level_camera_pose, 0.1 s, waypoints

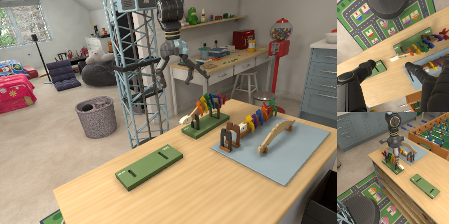R 9 284 864, 1 100 0, 99 -1 16, 80, tips 0 -59 176, 30 125 157, 0 44 178, -30 125 157. Camera 542, -4 44 90, 99 10 0
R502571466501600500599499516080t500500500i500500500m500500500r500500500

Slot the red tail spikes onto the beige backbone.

R514574467502600500600498500067t500510500m500496500
